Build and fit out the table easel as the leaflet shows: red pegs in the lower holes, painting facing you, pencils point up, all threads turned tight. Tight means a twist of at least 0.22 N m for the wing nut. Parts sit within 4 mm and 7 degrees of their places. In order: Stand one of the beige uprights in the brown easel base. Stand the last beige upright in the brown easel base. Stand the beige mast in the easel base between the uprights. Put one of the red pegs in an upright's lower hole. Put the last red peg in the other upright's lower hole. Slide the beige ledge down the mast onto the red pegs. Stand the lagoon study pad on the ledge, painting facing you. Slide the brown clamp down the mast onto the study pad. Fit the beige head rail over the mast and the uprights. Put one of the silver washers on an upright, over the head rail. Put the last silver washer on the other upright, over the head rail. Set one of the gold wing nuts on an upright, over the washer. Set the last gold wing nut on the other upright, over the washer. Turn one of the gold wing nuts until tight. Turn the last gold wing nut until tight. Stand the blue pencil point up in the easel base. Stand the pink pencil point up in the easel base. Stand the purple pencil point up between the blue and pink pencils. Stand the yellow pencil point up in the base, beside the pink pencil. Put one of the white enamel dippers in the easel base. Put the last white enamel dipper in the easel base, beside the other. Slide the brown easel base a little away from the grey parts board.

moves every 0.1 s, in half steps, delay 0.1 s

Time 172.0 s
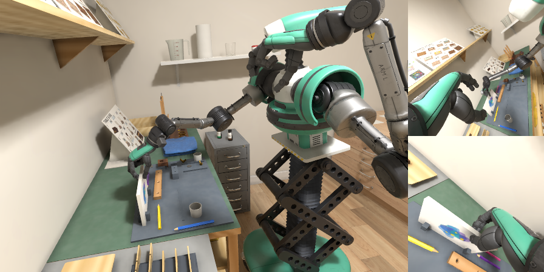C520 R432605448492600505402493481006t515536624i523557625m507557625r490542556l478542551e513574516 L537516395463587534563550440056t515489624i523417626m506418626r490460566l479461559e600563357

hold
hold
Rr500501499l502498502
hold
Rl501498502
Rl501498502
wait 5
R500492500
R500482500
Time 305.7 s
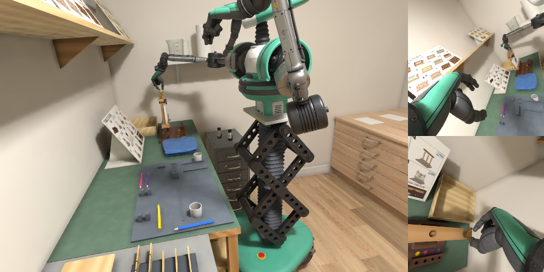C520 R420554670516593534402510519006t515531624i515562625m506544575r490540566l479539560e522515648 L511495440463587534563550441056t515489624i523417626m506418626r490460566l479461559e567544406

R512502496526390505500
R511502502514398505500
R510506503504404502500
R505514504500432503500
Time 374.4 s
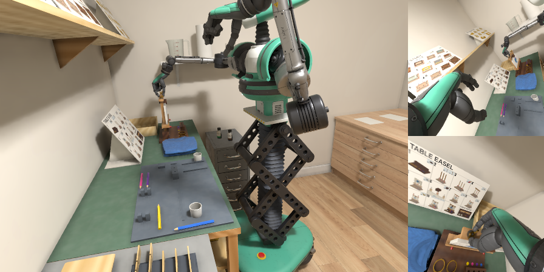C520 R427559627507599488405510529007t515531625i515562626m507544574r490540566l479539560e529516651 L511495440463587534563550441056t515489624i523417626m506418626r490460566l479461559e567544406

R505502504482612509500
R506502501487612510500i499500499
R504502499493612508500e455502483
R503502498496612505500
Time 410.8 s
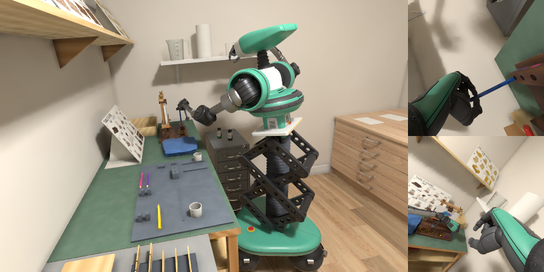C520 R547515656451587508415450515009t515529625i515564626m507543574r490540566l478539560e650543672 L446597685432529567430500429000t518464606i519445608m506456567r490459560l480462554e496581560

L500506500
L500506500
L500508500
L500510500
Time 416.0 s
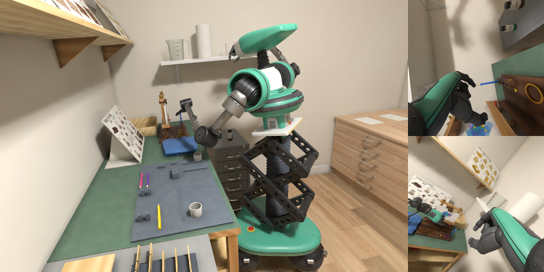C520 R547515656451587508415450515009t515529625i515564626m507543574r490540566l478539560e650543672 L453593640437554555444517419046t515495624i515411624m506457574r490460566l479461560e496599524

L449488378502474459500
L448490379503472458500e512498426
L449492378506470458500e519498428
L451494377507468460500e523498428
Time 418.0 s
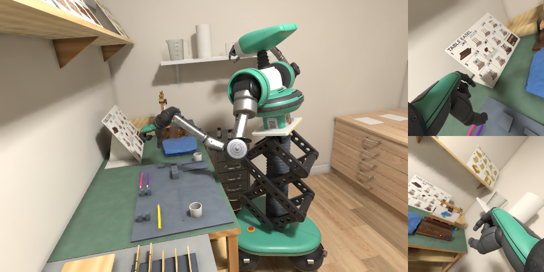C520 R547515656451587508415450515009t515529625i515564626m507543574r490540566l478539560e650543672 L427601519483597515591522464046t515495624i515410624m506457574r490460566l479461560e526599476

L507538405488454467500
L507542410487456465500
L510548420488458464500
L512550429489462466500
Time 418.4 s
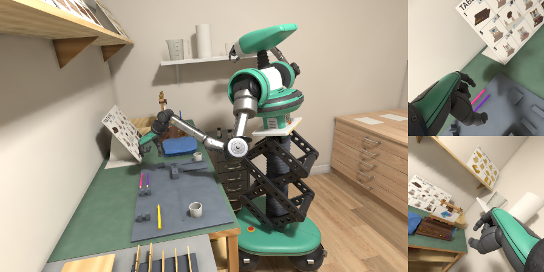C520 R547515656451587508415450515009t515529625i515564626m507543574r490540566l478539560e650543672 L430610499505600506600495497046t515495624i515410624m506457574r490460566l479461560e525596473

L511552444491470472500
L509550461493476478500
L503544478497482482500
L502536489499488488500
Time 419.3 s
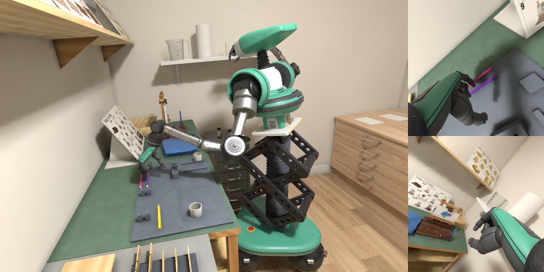C520 R547515656451587508415450515009t515529625i515564626m507543574r490540566l478539560e650543672 L433623490524597505595476518046t515495624i515410624m506457574r490460566l479461560e523595472

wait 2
L500502500
L498504501
L497508502
L495510504501500502500
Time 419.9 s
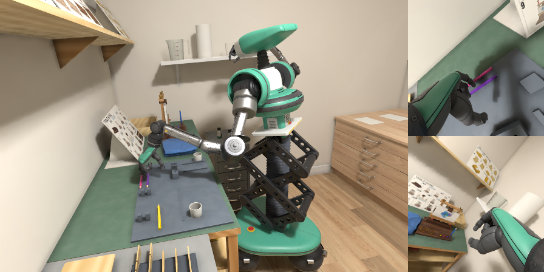C520 R547515656451587508415450515009t515529625i515564626m507543574r490540566l478539560e650543672 L432623490524597505595476518046t515495624i515410624m506457574r490460566l479461560e523595473

L497510502
L498510501
L500510500
L500510500
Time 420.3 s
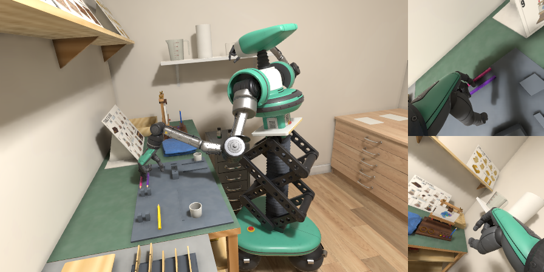C520 R547515656451587508415450515009t515529625i515564626m507543574r490540566l478539560e650543672 L432625490523597505596476518046t515495624i515410624m506457574r490460566l479461560e523596473

L500510500
L500508500
L500506500
L500506500
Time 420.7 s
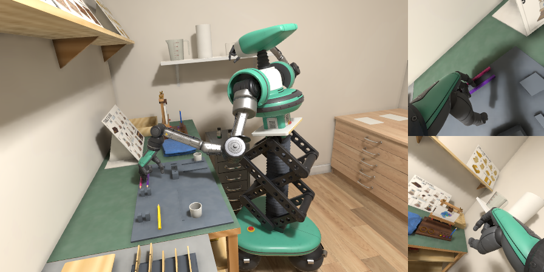C520 R547515656451587508415450515009t515529625i515564626m507543574r490540566l478539560e650543672 L432627490523597505596476518046t515495624i515410624m506457574r490460566l479461560e524597473

hold
hold
L500500500
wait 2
L506500501
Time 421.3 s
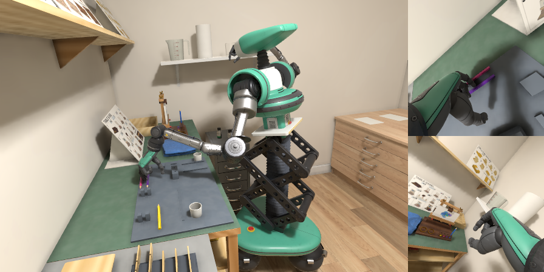C520 R547515656451587508415450515009t515529625i515564626m507543574r490540566l478539560e650543672 L432628490523597505596476518046t515495624i515410624m506457574r490460566l479461560e524597474

L511500502
L517498502
L520498503
L522500503
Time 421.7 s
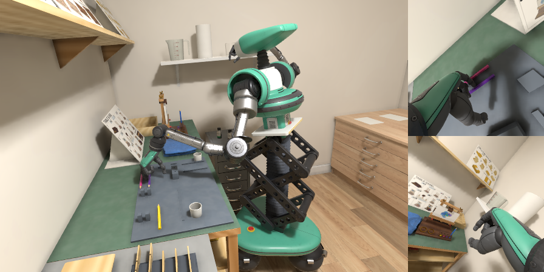C520 R547515656451587508415450515009t515529625i515564626m507543574r490540566l478539560e650543672 L435628491523597505596476518046t515495624i515410624m506457574r490460566l479461560e527598473

L522500503
L518500504502502499500
L517500502
L511500502
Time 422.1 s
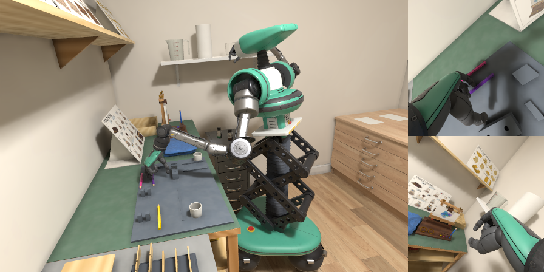C520 R547515656451587508415450515009t515529625i515564626m507543574r490540566l478539560e650543672 L438628492523597506596476517046t515495624i515410624m506457574r490460566l479461560e529598473

L508498501
hold
hold
hold
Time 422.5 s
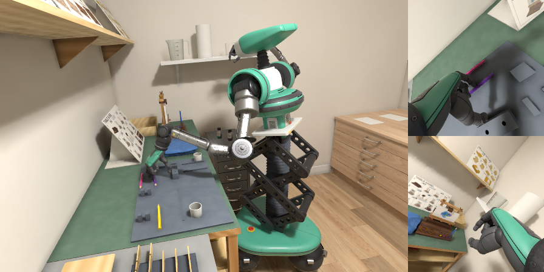C520 R547515656451587508415450515009t515529625i515564626m507543574r490540566l478539560e650543672 L440628492523597506596476517046t515495624i515410624m506457574r490460566l479461560e531599473

L500500500
L500494500t500497496i500506492
L500482500t500492489i501512484
L499472498504498505500t501489484i501511486
L494470495508498511500t501490487i501509492
L490482493515498516500t501490493i501510498
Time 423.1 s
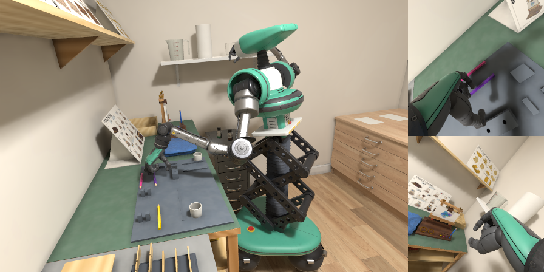C520 R547515656451587508415450515009t515529625i515564626m507543574r490540566l478539560e650543672 L439625492522597507596477517032t516487614i516422610m506457574r490460566l479461560e530598473

L487498490521498522500t500491498i501511500
L486512488522496523500t501490499i501505500
L486518488524496525500t500496500
L486518488521496524500t500502499i501502498m500500499r500500499l500500499
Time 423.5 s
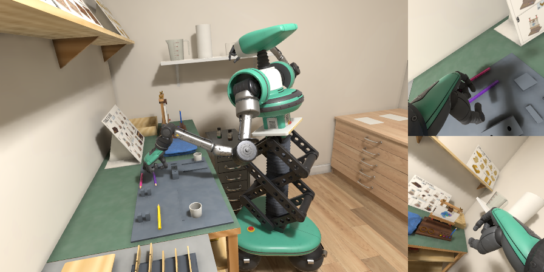C520 R547515656451587508415450515009t515529625i515564626m507543574r490540566l478539560e650543672 L436624490509598519598488516014t517475607i517434608m506457574r490460566l479461560e535602476

L488516491518496521500t500504500i500502500m500499500r499500500l500501500
L490512493515496516500t501498500l500500501
L494510495511496512500r500500501l500500501
L495506496506498508500t500496500
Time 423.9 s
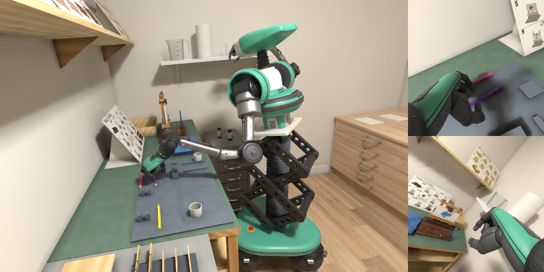C520 R547515656451587508415450515009t515529625i515564626m507543574r490540566l478539560e650543672 L433627489493594532598501519013t517474607i518435608m506456574r490460566l479461560e542607482

L499502498504500505500t499499499i500503499l500500499
Lt500498499i501505498m500501498r500499498l500500498
L500500500t500501500i500501500m500501500r500499500l501500500
Lt501499501i500498501
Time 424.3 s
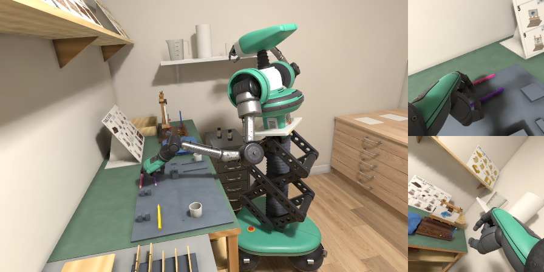C520 R547515656451587508415450515009t515529625i515564626m507543574r490540566l478539560e650543672 L433627488490593535598504519009t517472606i518437607m506456574r490460566l478461559e542607482

Lm500500501r500500501l500500501
Lt500499500
hold
hold
L492502499
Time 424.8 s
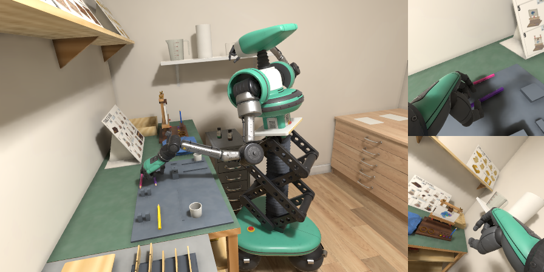C520 R547515656451587508415450515009t515529625i515564626m507543574r490540566l478539560e650543672 L433628488490593534598504519009t518470606i518435608m506457574r490459566l478461560e542607482

L480504497
L468506497
L461506494
L458508494
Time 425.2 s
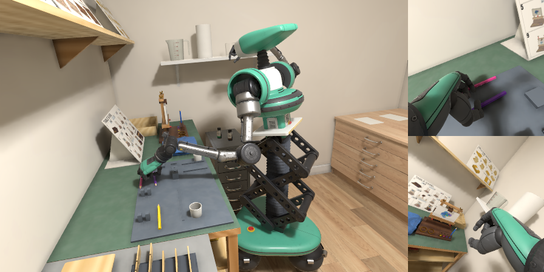C520 R547515656451587508415450515009t515529625i515564626m507543574r490540566l478539560e650543672 L427629488490593535598503519009t518470606i518435608m506457574r490459566l478461560e537606482

L460508493497498500500
L464508495
L469504496
L476504498
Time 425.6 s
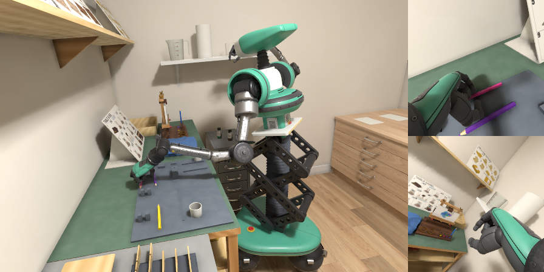C520 R547515656451587508415450515009t515529625i515564626m507543574r490540566l478539560e650543672 L420630486490594534598503519009t518470606i518435608m506457574r490459566l478461560e531605482

L483502498
hold
hold
hold
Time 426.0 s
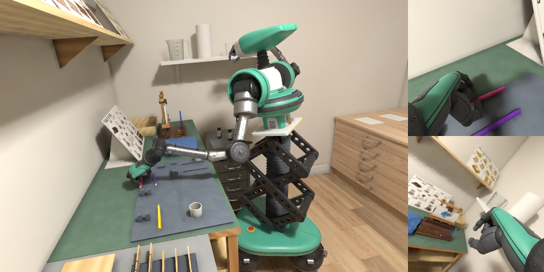C520 R547515656451587508415450515009t515529625i515564626m507543574r490540566l478539560e650543672 L417631486490594533598503520009t518470606i518435608m506457574r490459566l478461560e528604482

hold
L500500500
L500502500
L500506500
L500508500501500502500
L500510500
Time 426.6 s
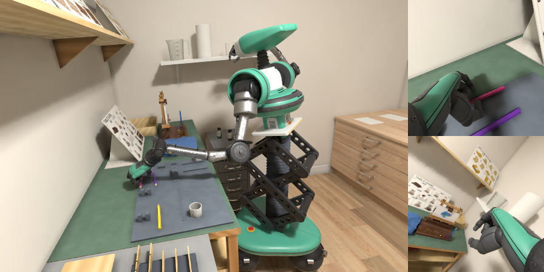C520 R547515656451587508415450515009t515529625i515564626m507543574r490540566l478539560e650543672 L417632486490594534598504520009t518470606i518435608m506457574r490459566l478461560e528605482

L500510500
L500510500
L500508500
L500508500
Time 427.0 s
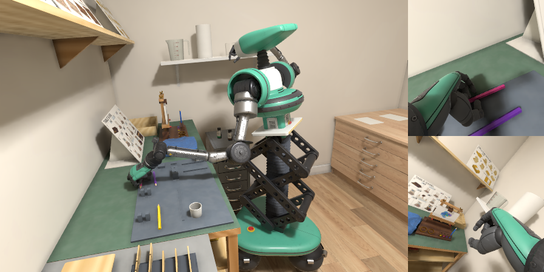C520 R547515656451587508415450515009t515529625i515564626m507543574r490540566l478539560e650543672 L417634486489594534598504520009t518470606i518435608m506457574r490459566l478461560e529605482

L500508500
L500508500
L500506500
L500506500
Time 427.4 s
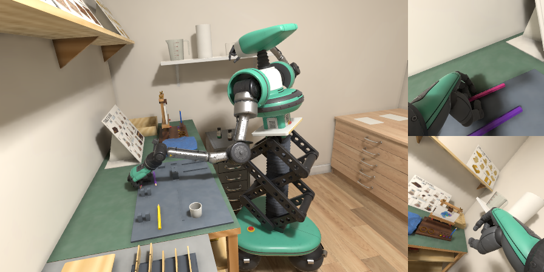C520 R547515656451587508415450515009t515529625i515564626m507543574r490540566l478539560e650543672 L417635486489593534598504520009t518470606i518435608m506457574r490459566l478461560e529605483

L500500500
hold
hold
hold
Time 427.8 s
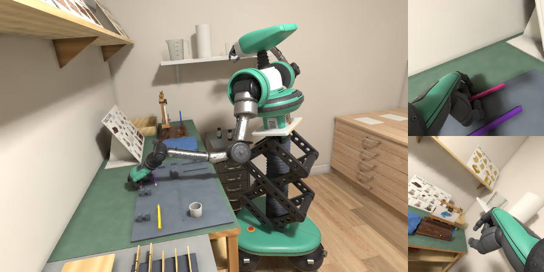C520 R547515656451587508415450515009t515529625i515564626m507543574r490540566l478539560e650543672 L417635486489594534598504520009t518470606i518435608m506457574r490459566l478461560e529605483

hold
Lt500501501
Lt500496501i500505500
hold
Lt500496500i501505500
Lt500497500i501505500
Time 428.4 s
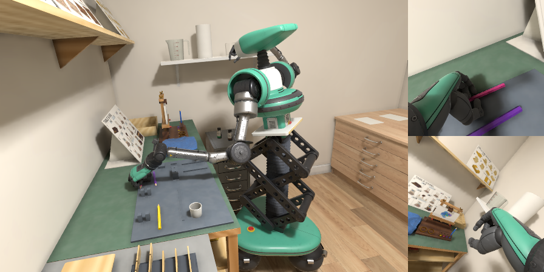C520 R547515656451587508415450515009t515529625i515564626m507543574r490540566l478539560e650543672 L417635486489594534598504520003t518467607i518440608m507457574r490459566l478461560e529605483

Li501505500
Li500505500
Lt499498500
Lt500500499i500502499
Lt500498498i501504497m500500498r500500498l501500498
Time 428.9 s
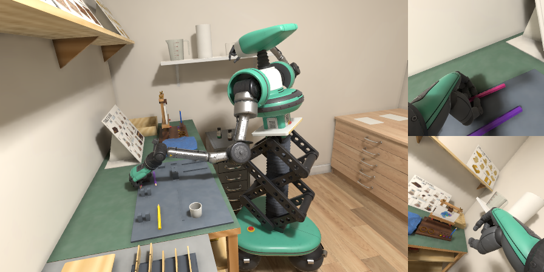C520 R547515656451587508415450515009t515529625i515564626m507543574r490540566l478539560e650543672 L417635486489593534598504520000t518465607i518444609m507457574r490459566l478461560e529605483

Lm500500497r500500497l501500497
Lt500496498i501505498m500500497
Lm500500497r500500497l500500497
L500496500i500503499m500500497r500500497
